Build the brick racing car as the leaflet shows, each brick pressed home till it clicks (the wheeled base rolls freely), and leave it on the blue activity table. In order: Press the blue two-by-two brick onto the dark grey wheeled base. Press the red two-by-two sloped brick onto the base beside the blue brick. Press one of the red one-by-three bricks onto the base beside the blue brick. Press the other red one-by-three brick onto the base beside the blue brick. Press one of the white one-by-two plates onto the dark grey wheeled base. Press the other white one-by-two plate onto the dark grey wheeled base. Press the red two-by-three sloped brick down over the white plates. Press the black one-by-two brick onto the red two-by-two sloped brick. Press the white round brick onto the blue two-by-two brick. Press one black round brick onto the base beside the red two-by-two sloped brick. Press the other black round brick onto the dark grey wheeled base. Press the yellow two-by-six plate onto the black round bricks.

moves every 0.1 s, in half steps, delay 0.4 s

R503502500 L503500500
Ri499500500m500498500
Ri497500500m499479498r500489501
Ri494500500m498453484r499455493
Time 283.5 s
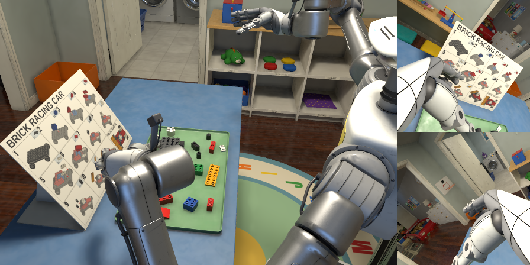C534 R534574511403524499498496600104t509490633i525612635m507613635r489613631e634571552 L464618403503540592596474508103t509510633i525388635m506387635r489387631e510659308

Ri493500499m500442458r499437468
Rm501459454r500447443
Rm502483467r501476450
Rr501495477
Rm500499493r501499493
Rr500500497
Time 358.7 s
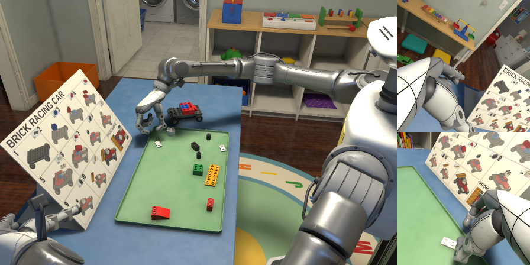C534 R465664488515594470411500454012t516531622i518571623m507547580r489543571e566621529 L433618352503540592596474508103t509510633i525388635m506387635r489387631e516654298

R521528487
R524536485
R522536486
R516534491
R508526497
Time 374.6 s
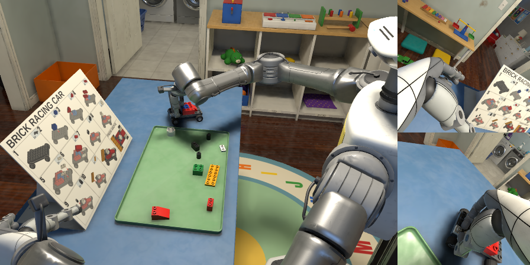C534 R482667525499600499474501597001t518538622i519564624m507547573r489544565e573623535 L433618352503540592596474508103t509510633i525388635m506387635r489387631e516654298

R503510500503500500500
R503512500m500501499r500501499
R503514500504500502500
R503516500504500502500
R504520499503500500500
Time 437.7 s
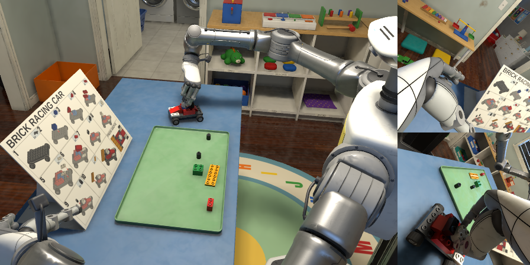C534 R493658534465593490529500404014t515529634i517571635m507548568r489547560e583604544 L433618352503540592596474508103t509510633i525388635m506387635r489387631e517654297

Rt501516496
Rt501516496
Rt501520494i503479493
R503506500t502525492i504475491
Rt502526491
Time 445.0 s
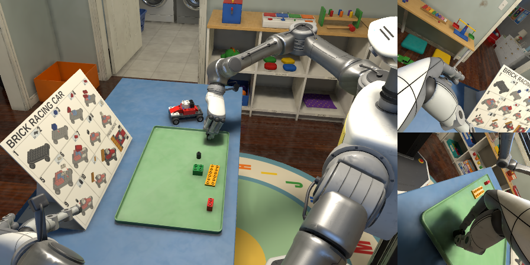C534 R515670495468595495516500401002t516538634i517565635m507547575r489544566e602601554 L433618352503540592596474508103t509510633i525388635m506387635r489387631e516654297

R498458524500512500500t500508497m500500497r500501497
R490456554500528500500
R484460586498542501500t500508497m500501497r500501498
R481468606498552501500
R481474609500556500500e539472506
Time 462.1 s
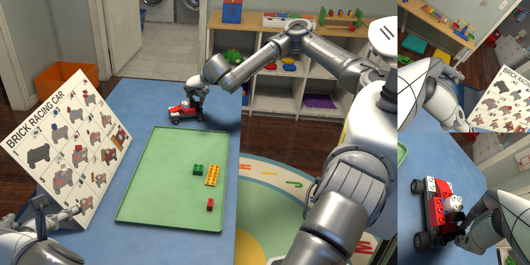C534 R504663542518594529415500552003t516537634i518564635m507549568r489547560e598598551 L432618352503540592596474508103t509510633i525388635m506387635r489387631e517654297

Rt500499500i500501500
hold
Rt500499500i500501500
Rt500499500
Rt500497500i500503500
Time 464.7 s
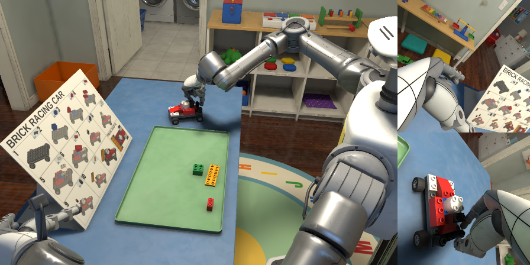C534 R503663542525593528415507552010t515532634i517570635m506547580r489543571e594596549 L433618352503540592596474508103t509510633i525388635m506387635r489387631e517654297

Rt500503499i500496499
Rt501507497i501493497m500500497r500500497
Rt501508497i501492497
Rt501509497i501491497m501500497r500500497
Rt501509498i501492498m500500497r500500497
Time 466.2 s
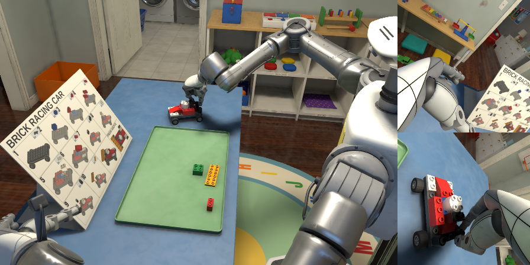C534 R504663542517594528415499552002t516537634i517564636m507548571r489545562e599598552 L432618352503540592596474508103t509510633i525388635m506387635r489387631e516654297

R503502500
R503500500
R503500500
hold
hold
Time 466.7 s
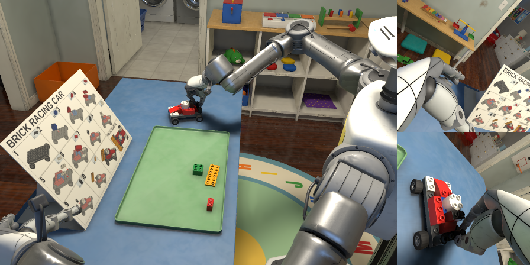C534 R504663542513595529414496552003t516537634i517564635m507549568r489546560e599598552 L433618352503540592596474508103t509510633i525388635m506387635r489387631e516654297

hold
Rt501506498i501494498
Rt500501500i500499500
Rt500499500i500501500
hold
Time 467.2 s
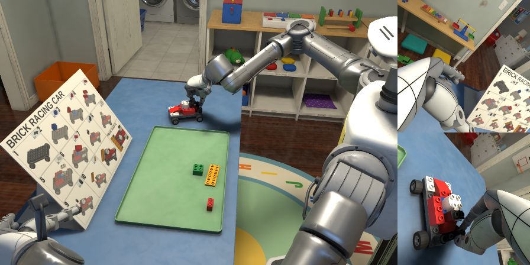C534 R504663542514595528414497552003t516537634i517564635m507549568r489546560e600598552 L433618352503540592596474508103t509510633i525388635m506387635r489387631e517654297

Rt500499500i500501500
Ri500501500
Rt499495500i499505500m500500501r500500501
Rm500501504r500498505
Rm500499507r500497507
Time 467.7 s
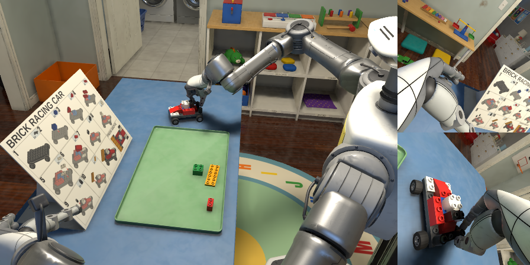C534 R504663542514595528414497552006t516535634i517566636m507549568r489546560e600598552 L433618352503540592596474508103t509510633i525388635m506387635r489387631e517654297

Ri500501500m500499504r500497507
Rm500499507r500499506
Rr500500504
Rm500500505
Rr500500501
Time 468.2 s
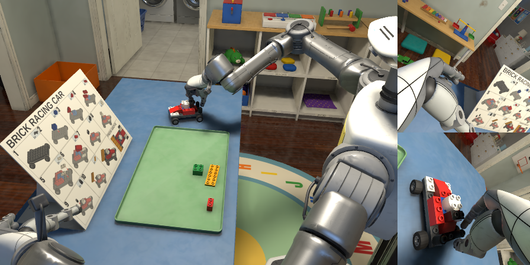C534 R504663542514595528414497552013t515530634i516571636m507548573r489543567e600598552 L433618352503540592596474508103t509510633i525388635m506387635r489387631e517654297

Rm500500502r500500501
R503494500
R503484500
R503474500
R503472500
R503478500
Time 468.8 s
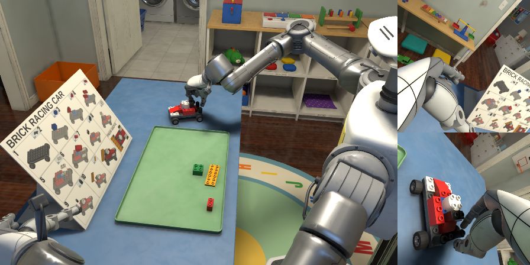C534 R504663542514595528414497552013t515530634i516571636m507547580r489543571e600598552 L433618352503540592596474508103t509510633i525388635m506387635r489387631e517654297

R503488500
hold
hold
hold
Rt500499500i500502500
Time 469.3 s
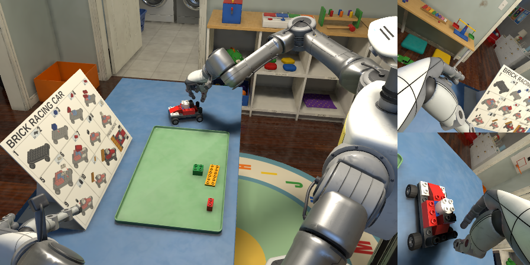C534 R504657542513595528414497552013t515530634i516571636m507547580r489543571e600595552 L433618352503540592596474508103t509510633i525388635m506387635r489387631e517654297

Rt498491502i499512502
Rt496476502i499524502
Rt495468500i500535499
Rt496470497
Rt497481496i501516496
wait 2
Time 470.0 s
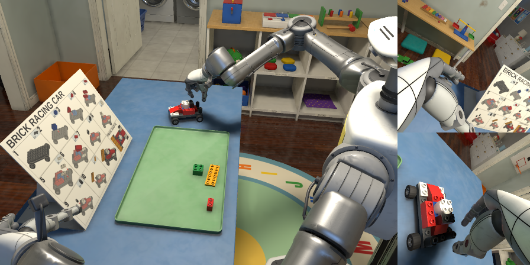C534 R504657542514595528414497552037t512515637i515589638m507547580r489543571e600595552 L433618352503540592596474508103t509510633i525388635m506387635r489387631e517654297

hold
R503490490498500501500t501506501i500499500e498486497
R506482478497498502500t502510501i500496500
R511484457497496502500t502512501i500494500
R513496441494494502500t502511500i500496498
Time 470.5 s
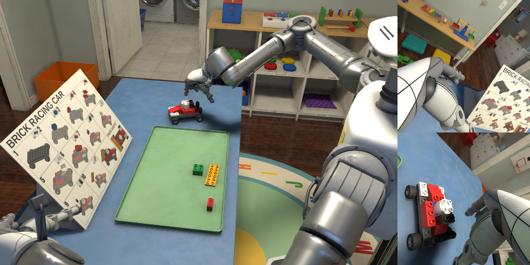C534 R504657542514595528414497552071t509490633i516607636m507547580r489543571e600595552 L433618352503540592596474508103t509510633i525388635m506387635r489387631e517654297

R514504425492492503500t502510498
R517510415492492503500t502510494
R518510413492490503500t503510491i500497499e482500493
R518510413492490503500t503510490i500493496e478500491
R516510411491490504500t502510494i500490493e475504489
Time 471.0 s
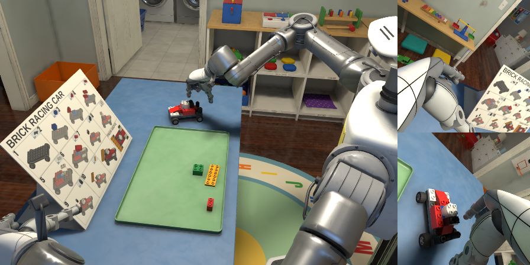C534 R506654530510596525412497548050t511506634i516597636m507547580r489543571e600593552 L433618352503540592596474508103t509510633i525388635m506387635r489387631e517654297

R518510413491492504500t502509497i500490490e471508487
R518512413491492504500i500491492e467510485
R518512413491490502500i501491496e467508485
R516512411491490502500i500496499
R518510413492490503500t500501500i500497500
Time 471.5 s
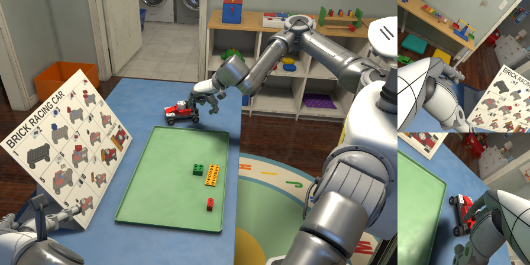C534 R509657508505598520409496541030t515521623i517588630m507547580r489543571e594595549 L433618352503540592596474508103t509510633i525388635m506387635r489387631e516654297

R518510413491490504500t499497502
R518512413490490503500t499496502i501494499m500500499r500500499
R518512413491492502500t500501500i500498500m499500500r500501500e451510467
R518510413491492502500t500504498i500498499
R516510414491490502500i500501500r500500501
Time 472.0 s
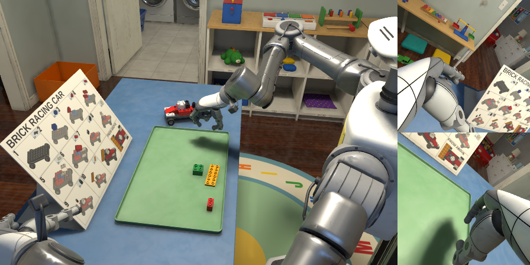C534 R513659482500599512406496533022t515525623i517578624m507547580r489543571e584599544 L432618352503540592596474508103t509510633i525388635m506387635r489387631e516654297

R517510418491490502500i500499500
R515510429492492503500
R512508442494494502500
R510506456494496502500
R508504467496496501500e483498483
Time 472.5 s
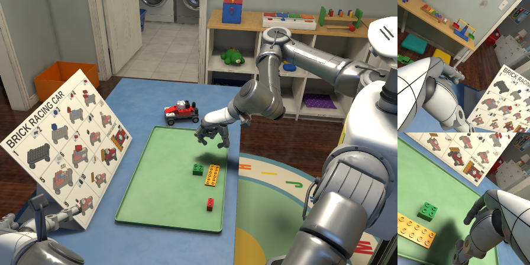C534 R517662459498600504403496525019t516526622i517575623m506547580r489544572e571603535 L432618352503540592596474508103t509510633i525388635m506387635r489387631e516654297

R507504482
hold
hold
hold
hold
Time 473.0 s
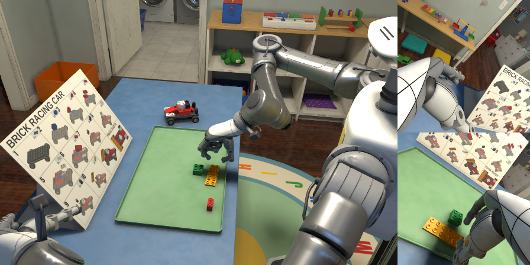C534 R519663448496600501402496522018t516527622i517575624m506547580r489543572e565605529 L433618352503540592596474508103t509510633i525388635m506387635r489387631e516654297

R493514488
R487526475
R482536469
R484536472501500502500
R491532482
R498526494
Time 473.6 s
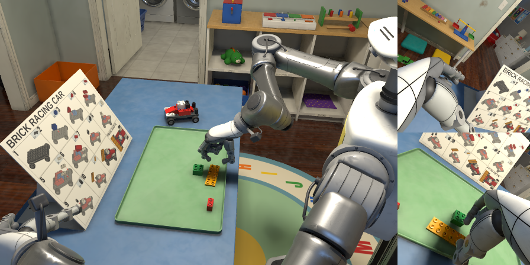C534 R517666445496600500402496522018t516527622i517575624m506547580r489543572e563608527 L433618352503540592596474508103t509510633i525388635m506387635r489387631e516654297

R503516500
R503508500
hold
Rt500501500i500498500
Rt501504500i501495500
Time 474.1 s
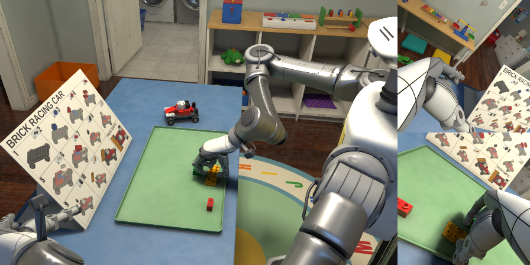C534 R515673441496600501402496522018t516527622i517575624m506547580r489543572e559614523 L433618352503540592596474508103t509510633i525388635m506387635r489387631e516654297

hold
Rt501504501i501495500
Rt500504501i500495500
Rt501504500i500495500
Rt501505500i500495500
